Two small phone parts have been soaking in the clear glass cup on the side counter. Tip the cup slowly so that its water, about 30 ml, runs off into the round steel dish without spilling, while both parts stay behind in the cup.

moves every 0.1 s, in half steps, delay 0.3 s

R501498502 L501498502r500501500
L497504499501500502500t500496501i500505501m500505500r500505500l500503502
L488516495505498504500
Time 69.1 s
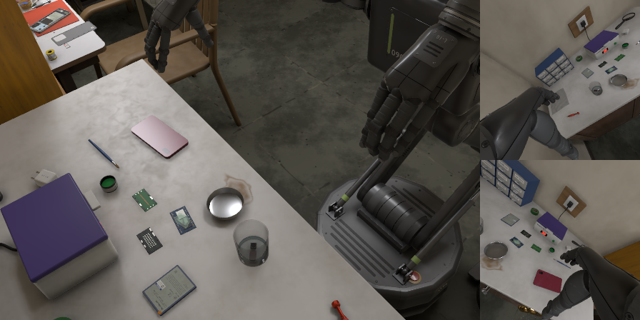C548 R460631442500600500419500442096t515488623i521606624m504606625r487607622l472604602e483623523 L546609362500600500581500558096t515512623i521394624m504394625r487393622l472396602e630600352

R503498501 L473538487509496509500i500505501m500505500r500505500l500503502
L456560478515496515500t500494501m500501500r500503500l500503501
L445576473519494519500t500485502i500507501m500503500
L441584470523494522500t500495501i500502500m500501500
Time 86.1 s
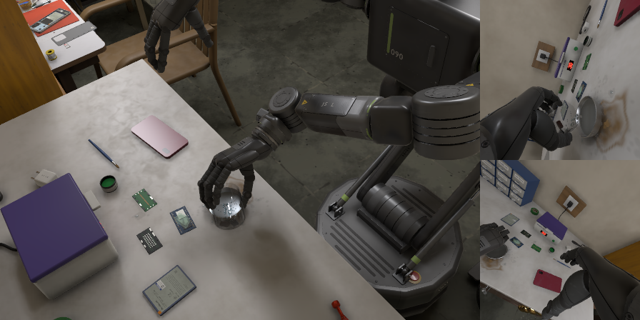C548 R460631442500600500419500442096t515488623i521606624m504606625r487607622l472604602e483623523 L478679384480577439591537517057t514488624i521416625m505415625r488418622l473419609e568620372

hold
hold
L504498498505500502500
L504496495514500504500
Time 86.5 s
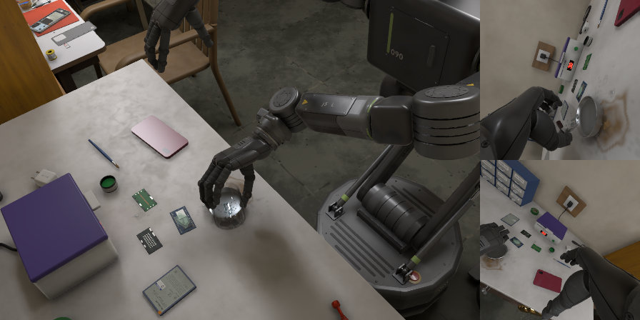C548 R460631442500600500419500442096t515488623i521606624m504606625r487607622l472604602e483623523 L478679384480577439591537517057t515488624i521416625m505415625r488418622l473419609e568620372

L504490491523500506500
L505484488531500506500
L506476486536500508500
L506472486537500510500e538498466
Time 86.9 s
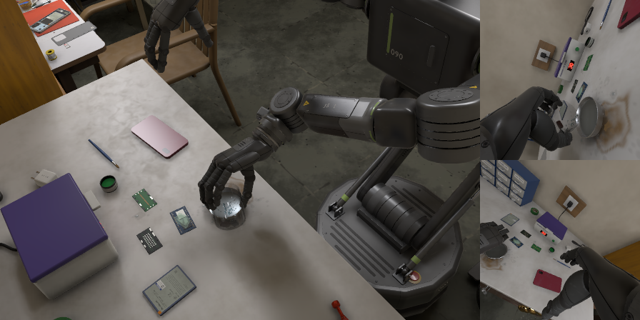C548 R460631442500600500419501442096t515488623i521606624m504606625r487607622l472604602e483623523 L478679383479580443591538520057t515488624i521416625m505415625r488418622l473419609e569620370

L506470486537500510500
L506470486536500508500t502473495
L508470482537500510500
L511474478535500511500
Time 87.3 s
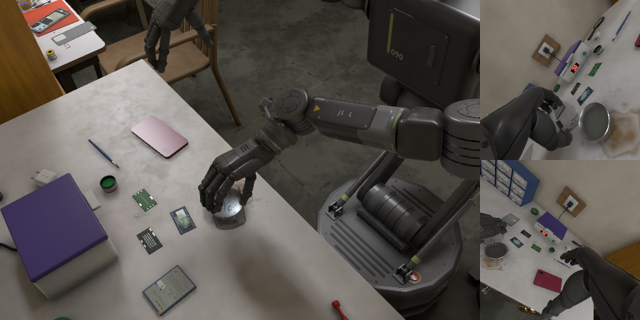C548 R460631442500600500419501442096t515488623i521606624m504606625r487607622l472604602e483623523 L478674381474591467588536530057t515488624i521416625m505416625r488418622l473419609e578620362

L514484475536498512500
L516492471534496513500
L518496470534496513500e547522470
L518498470534496513500
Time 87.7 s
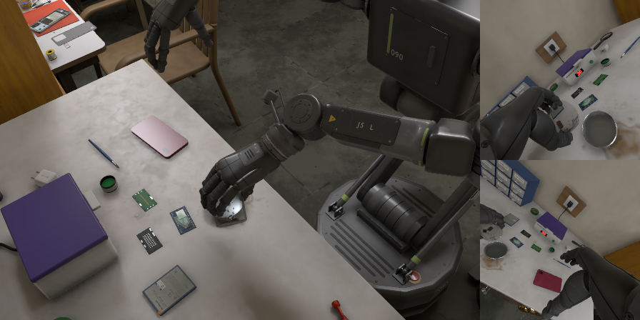C548 R460631442500600500419500442096t515488623i521606624m504606625r487607622l472604602e483623523 L479670378467594491585534540057t515488624i521416625m505416625r488418622l473419609e587623355

L518498470535494515500
L521500471535492515500
L520500474533492514500
L519500476533492514500
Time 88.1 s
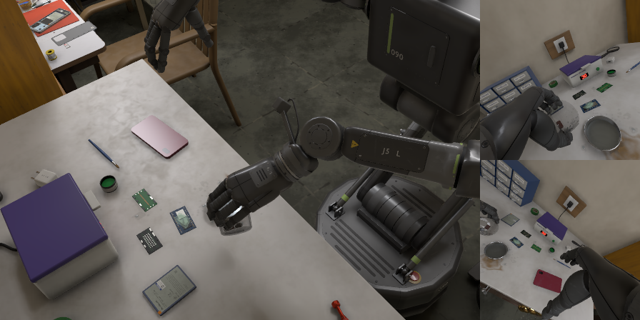C548 R460631442500600500419500442096t515488623i521606624m504606625r487607622l472604602e483623523 L482669373459591510582531549057t515488624i521416625m505416625r488418622l473419609e594627350

L518500479534490513500
L518500479533490512500e535524488
L516502480533492512500e529520491
L516504480535492511500
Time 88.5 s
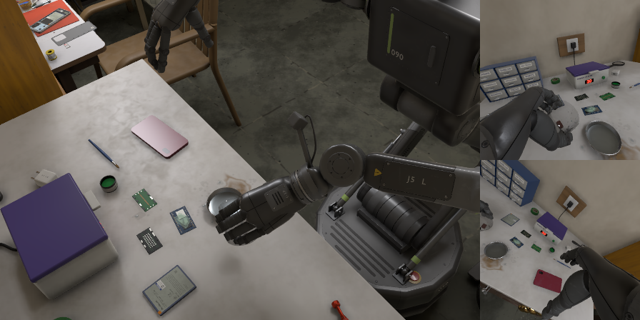C548 R460631442500600500419501442096t515488623i521606624m504606625r487607622l472604602e483623523 L485669368448580530574525562057t515488624i521416625m505416625r488418622l473419609e605636345

L516506483535490511500
L517510484534490509500
L515512485534492509500
L513516486534494509500
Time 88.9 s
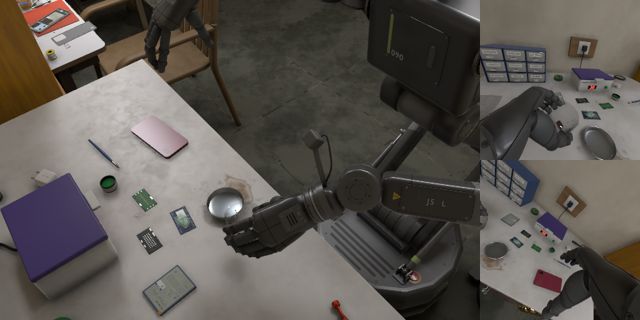C548 R460631442500600500419500442096t515488623i521606624m504606625r487607622l472604602e483623523 L488670364440566545569514571057t515488624i521416625m505416625r488418622l473419609e611641344

L510530490523494506500
L508542494511496503500
L505538497504498503500
L502526499
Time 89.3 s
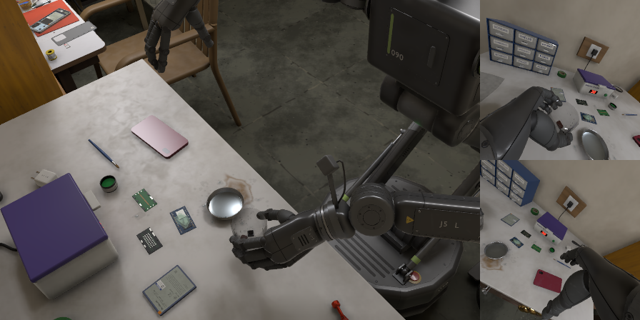C548 R460631442500600500419500442096t515488623i521606624m504606625r487607622l472604602e483623523 L490674362434552555564501576057t515488624i521416625m505416625r488418622l473419609e616647343

L501512502
L501504502
hold
hold
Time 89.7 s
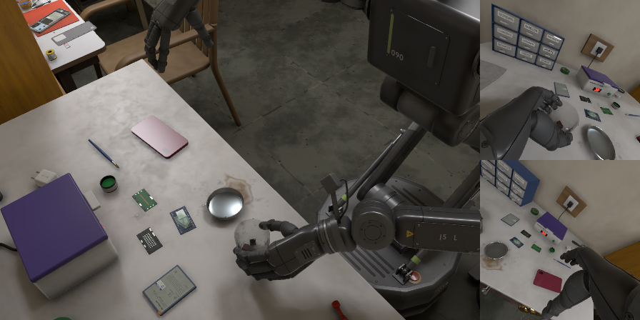C548 R460631442500600501419501442096t515488623i521606624m504606625r487607622l472604602e483623523 L491680361433550555564500577057t515488624i521416625m505416625r488418622l473419609e616651343

hold
hold
L501500502
hold
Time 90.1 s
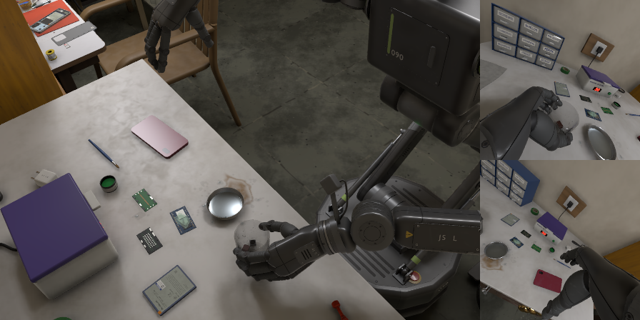C548 R460631442500600500419500442096t515488623i521606624m504606625r487607622l472604602e483623523 L491680361433550555564500577057t515488624i521416625m505416625r488418622l473419609e616652343

hold
Lt501479497i500511499m500507499r500503500
Lt500493500i500504500m500502500r500501500
Lt500501500i500499500m500499500r500499500l500499500
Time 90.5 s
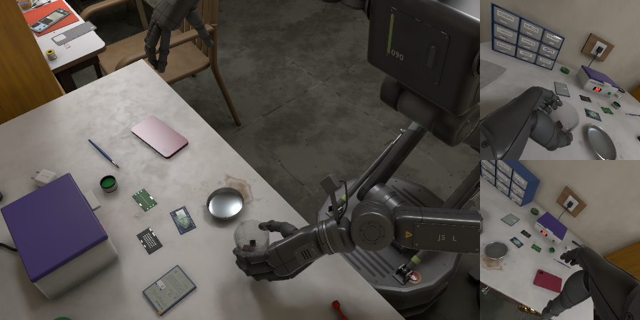C548 R460631442500600500419500442096t515488623i521606624m504606625r487607622l472604602e483623523 L490680361433550555564501577057t516488624i521416625m505416625r488418622l473419609e616652344

Lt500501500i500499500r500498500l500498500
Lt500501500i500498500m500498500r500497500l500497500
L502498504t500502500i500498500m500497500r500497500l500497500
Lt499507500i500494500m500494500r500494500l500494500
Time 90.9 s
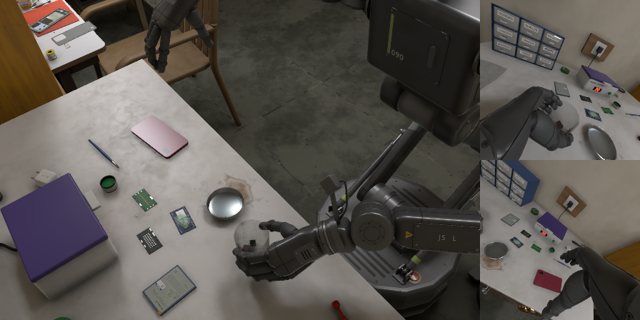C548 R460631442500600500419501442096t515488623i521606624m504606625r487607622l472604602e483623523 L490681361433550555564501577061t516490624i521414625m505414625r488417622l472419609e616652344

Lt499512500i500489500m500490500r500490500l500488497
Lt499512500i500489500m500490500r500488500l500487496
Li500494500m500494500
Li500499500
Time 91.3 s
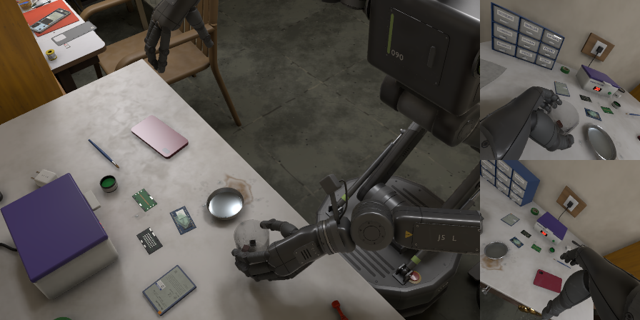C548 R460631442500600501419501442096t515488623i521606624m504606625r487607622l472604602e483623523 L490681362433550555564500577069t515494625i521410626m505410625r488412622l472413609e616652344

hold
Li500501500
L507494496
L513488491
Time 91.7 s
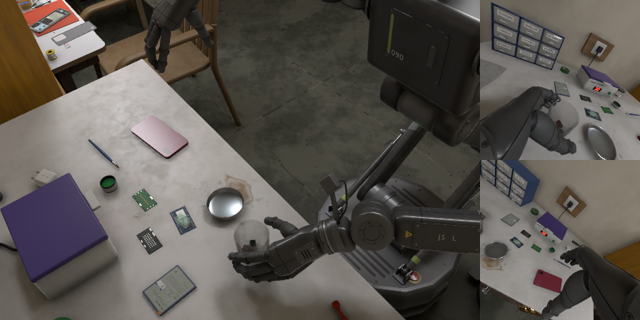C548 R460631442500600500419500442096t515488623i521606624m504606625r487607622l472604602e483623523 L490681362433550555564500577087t515504624i521402626m505402625r488402622l472402605e616652344

L523478483m499500500e520472494
L531466477
L539446470
L540430469
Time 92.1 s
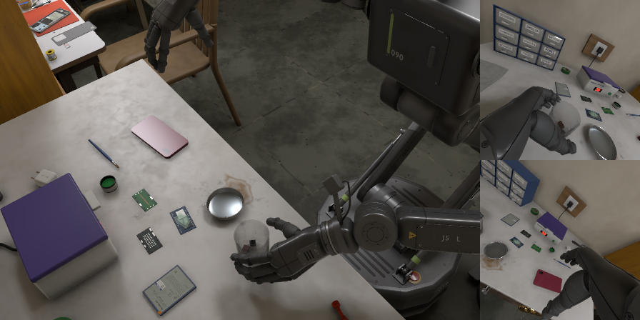C548 R460631442500600500419501442096t515488623i521606624m504606625r487607622l472604602e483623523 L493679360433550555564500577087t515504624i521403626m504402625r488402622l472402605e618650343

L534422475
L526422484
L516442492
L507460496
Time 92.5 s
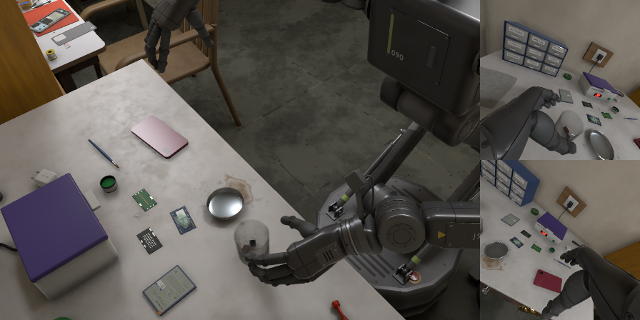C548 R460631442500600500419500442096t515488623i521606624m504606625r487607622l472604602e483623523 L499668354433550555563501577087t515504624i521403626m504402625r488402622l472402605e625643342

L504482498
hold
hold
hold
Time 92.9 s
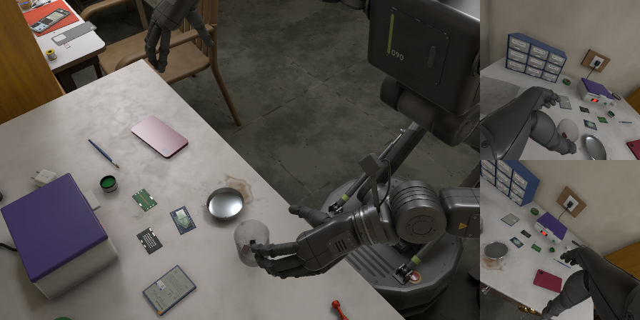C548 R460631442500600501419501442096t515488623i521606624m504606625r487607622l472604602e483623523 L502658352433550555564500577087t515504624i521403626m504402625r488402622l472402605e629637342

hold
hold
hold
hold
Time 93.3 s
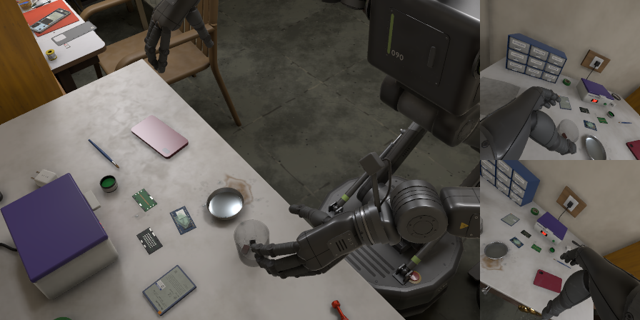C548 R460631442500600501419501442096t515488623i521606624m504606625r487607622l472604602e483623523 L502658352433550555564500577087t515504624i521403626m504402625r488402622l472402605e629637342

hold
hold
hold
hold
